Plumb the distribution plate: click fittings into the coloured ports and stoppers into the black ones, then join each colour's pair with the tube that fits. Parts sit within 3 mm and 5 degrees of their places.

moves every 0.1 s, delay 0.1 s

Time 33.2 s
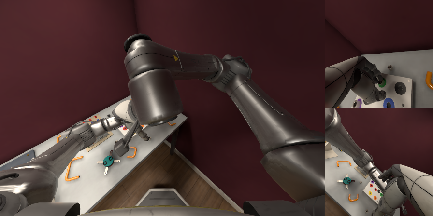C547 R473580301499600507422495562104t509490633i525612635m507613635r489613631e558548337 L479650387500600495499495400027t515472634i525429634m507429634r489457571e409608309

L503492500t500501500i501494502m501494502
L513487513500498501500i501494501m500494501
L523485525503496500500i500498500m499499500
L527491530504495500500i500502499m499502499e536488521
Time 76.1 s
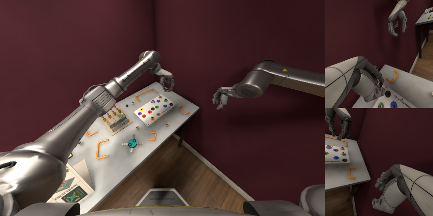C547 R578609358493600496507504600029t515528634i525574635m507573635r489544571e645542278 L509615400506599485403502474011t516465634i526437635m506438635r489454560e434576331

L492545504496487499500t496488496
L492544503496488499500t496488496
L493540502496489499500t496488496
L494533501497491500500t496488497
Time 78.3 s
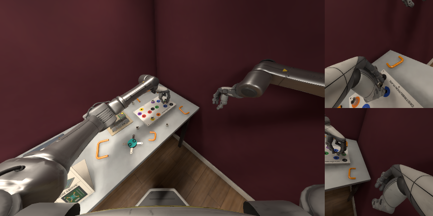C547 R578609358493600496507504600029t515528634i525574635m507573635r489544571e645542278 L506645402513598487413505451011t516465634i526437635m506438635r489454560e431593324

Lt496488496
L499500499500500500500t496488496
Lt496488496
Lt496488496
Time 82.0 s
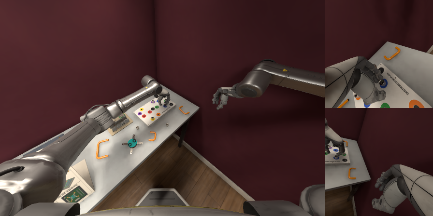C547 R578609358493600496507504600029t515528634i525574635m507573635r489544571e645542278 L502647400494600497414493450029t515472634i526427636m506427636r489457571e428596322

L498508498
L499511499
L498514498
L497514498
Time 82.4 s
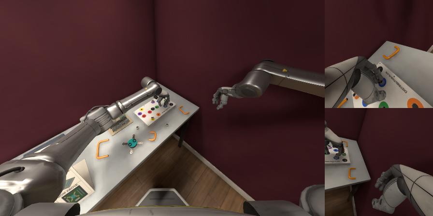C547 R578609359493600497507504600029t515528634i525574635m507573635r489544571e645542279 L502649400495600497413494450027t515472634i526429635m506429634r489457571e427597322

Li500496501
L497513498i500496502m501496501
hold
L496511498t500501500i500493502m501493502
L496503498i500492502m501493502
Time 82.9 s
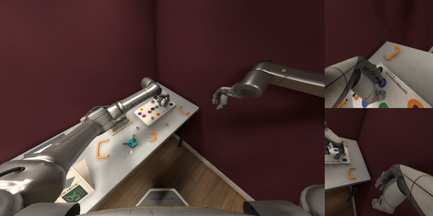C547 R578609359493600496507504600029t515528634i525574635m507573635r489544571e644542279 L502649400496600498413495450026t515472634i525430634m507429634r489457571e428597322

L498491498t500501500i501491502
L504473498499502502500i501492502m500495502
L512455496500505501500i500499500m499500500
L521449493500506501500i500503499m499503499
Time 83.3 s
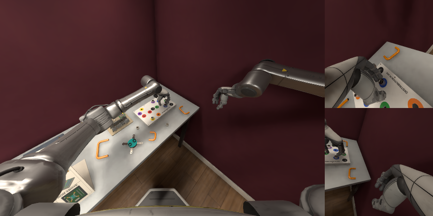C547 R578609358493600496507504600029t515528634i525574635m507573635r489544571e645542278 L502645399494600496413493451035t515473634i526421636m508422636r489457571e427595322

L527452492499507501500i500504499
L531456493499507500500
L531457494499507500500
L531457493499507500500e526469513
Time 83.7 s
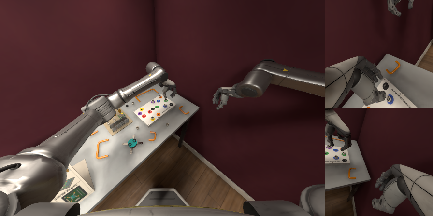C547 R578609358493600496507504600029t515528634i525574635m507573635r489544571e645542278 L513624397493600497409492460032t515473634i526425635m507425635r489457571e433585328

L530456493499506500500
L528458492499506500500
L526462493499506500500
L521470495500505500500
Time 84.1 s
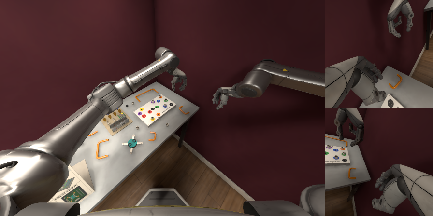C547 R578609358493600496507504600029t515528634i525574635m507573635r489544571e644542278 L527606394492600496405491470032t515473634i526425635m507425635r489457571e443572332

L513479496500503500500
L506488497
hold
L498499499500500500500
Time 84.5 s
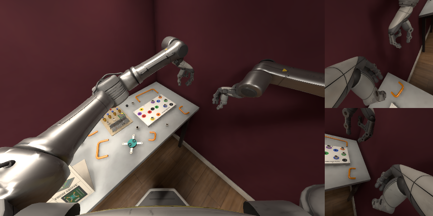C547 R578609358493600496507504600029t515528634i525574635m507573635r489544571e644542278 L534597393492600496404491475032t515473634i526425635m507425635r489457571e450565334

hold
hold
B499503505
L499499498 B496510515
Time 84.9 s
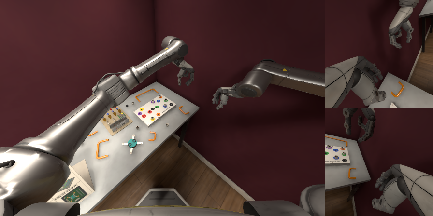C547 R578609358493600496507504600029t515528634i525574635m507573635r489544571e644542278 L534597393492600496404491475032t515473634i526425635m507425635r489457571e450565334

B492517526
B489524537
B486531548
B483537557
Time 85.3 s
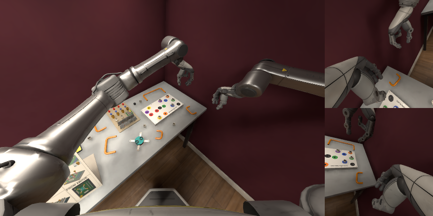C547 R577609358493600496507504600029t515528634i525574635m507573635r489544571e643542278 L533597392491600496404490475032t515473634i526425635m507425635r489457571e448565333

B480541564
B478544570
B476547575
B475549578
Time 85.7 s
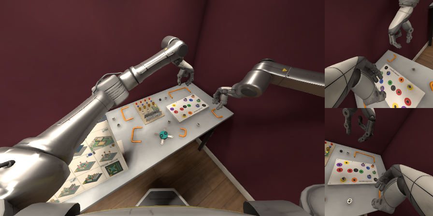C547 R577609358493600496507504600029t515528634i525574635m507573635r489544571e640542280 L533597392492600496404491475032t515473634i526425635m507425635r489457571e443565330

B475550579
B476549578
B476548576
B478546572
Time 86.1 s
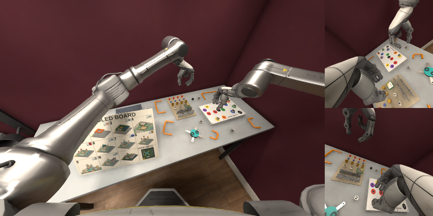C547 R578609358494600496507504600029t515528634i525574635m507573635r489544571e645542277 L534597392492600496404491475032t515473634i526425635m507425635r489457571e450565333

B480541565
B482536557
B485531549
B489525539
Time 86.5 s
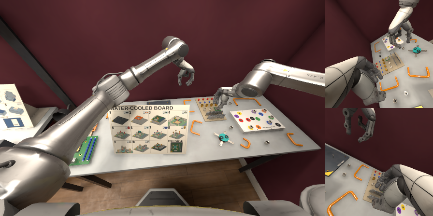C547 R578609358494600496507504600029t515528634i525574635m507573635r489544571e643542279 L534597393492600496404491475032t515473634i526425635m507425635r489457571e448565332

B492518528
B495511517
hold
hold
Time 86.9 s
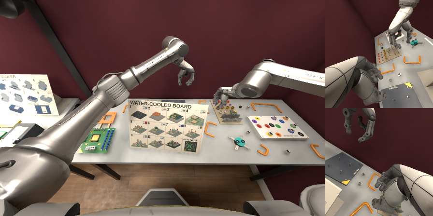C547 R578609358494600496507504600029t515528634i525574635m507573635r489544571e646542278 L534597393492600496404491475032t515473634i526425635m507425635r489457571e451565334

hold
hold
hold
R497498498 L486502500501500500500
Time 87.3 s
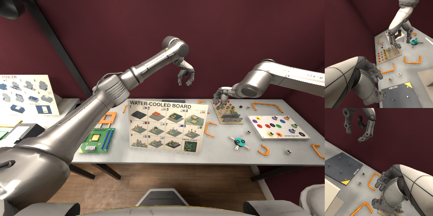C547 R578609358493600496507504600029t515528634i525574635m507573635r489544571e644542278 L534597393491600496404491475032t515473634i526425635m507425635r489457571e449565333

L476506502502499500500
L464511504504499500500
L455514506505499501500
L449516506504498501500
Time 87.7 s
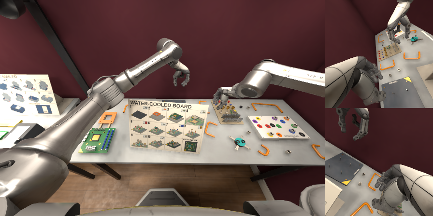C547 R578609358493600496507504600029t515528634i525574635m507573635r489544571e644542278 L525599394491600499404491473032t515473634i526425635m507425635r489457571e442569333

L448515506504498501500
L449515506505499501500
L449516507505499501500
L449516507505498501500
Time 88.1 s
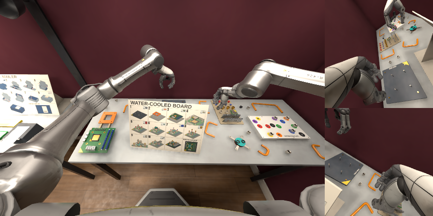C547 R578609358493600496507504600029t515528634i525574635m507573635r489544571e645542278 L503607398490599506405492470032t515473634i526425635m507425635r489457571e424576330

L449516507504498501500
L449516507504499501500
L448516507505499501500
L448516507505498501500
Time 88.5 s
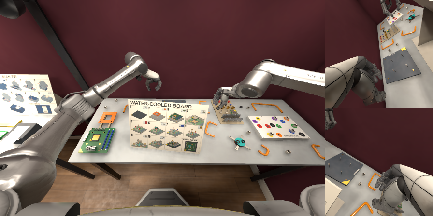C547 R578609358493600496507504600029t515528634i525574635m507573635r489544571e645542278 L482614402489599513406493468032t515473634i526425635m507425635r489457571e409582324

L449516507505498501500
L449516507505498501500
L449516506505498501500
L449516506505499501500
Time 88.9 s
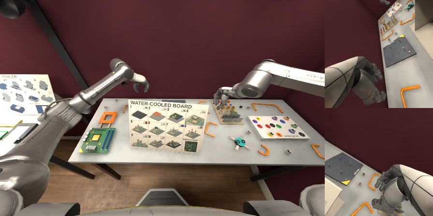C547 R578609358493600496507504600029t515528634i525574635m507573635r489544571e645542278 L460621406487597520407495465032t515473634i526425635m507425635r489457571e396585317

L449516507505499501500
L450516507505498501500
L449516507505498501500
L450516507505498501500
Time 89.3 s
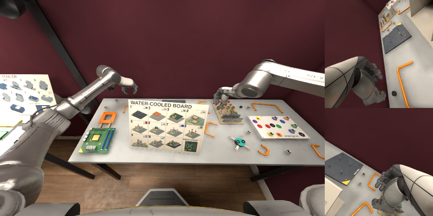C547 R578609358493600496507504600029t515528634i525574635m507573635r489544571e645542278 L438629410486595526407496462032t515473634i526425635m507425635r489457571e387588310

L449517507505498501500
L450516507505499501500
L451517506505499501500
L459521505505498501500
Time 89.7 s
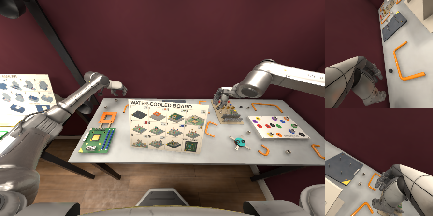C547 R578609358493600496507504600029t515528634i525574635m507573635r489544571e645542278 L416636414484593533408498460032t515473634i526425635m507425635r489457571e382589305

L468526504505498501500
L481526502
L493521500
L498511499
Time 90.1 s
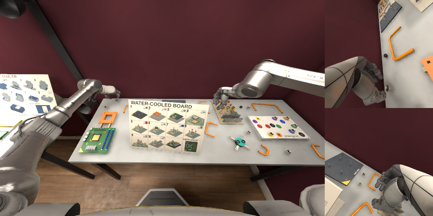C547 R578609358494600496507504600029t515528634i525574635m507573635r489544571e645542278 L402646417483591538409500459032t515473634i526425635m507425635r489457571e382592303

R500499499 L500503498
Le501498502
hold
L500498499
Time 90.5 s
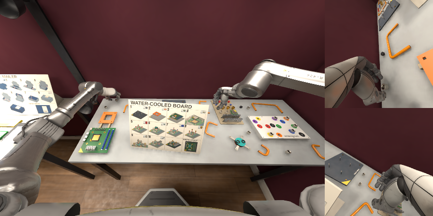C547 R578609358493600496507504600029t515528634i525574635m507573635r489544571e645542278 L401650417482591538409500458032t515473634i526425635m507425635r489457571e382592303

hold
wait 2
L501499499
hold
hold
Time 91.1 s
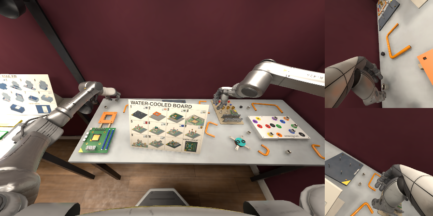C547 R578609358493600496507504600029t515528634i525574635m507573635r489544571e645542278 L401650417483591538409500458032t515473634i526425635m507425635r489457571e382592303

hold
L502503503501500500500
L503507507
L503510508
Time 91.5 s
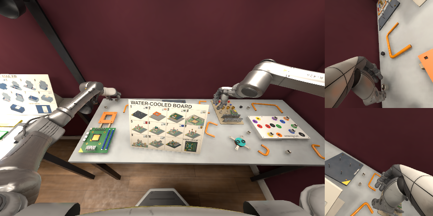C547 R578609358494600496507504600029t515528634i525574635m507573635r489544571e645542278 L402651418483591539409500458032t515473634i526425635m507425635r489457571e383592304

L500511507t500499500i500501500m500502500
L498511504t501496500i500505500m500505500
L498508503m500505500
L499505501t501496500i500505500m500505500
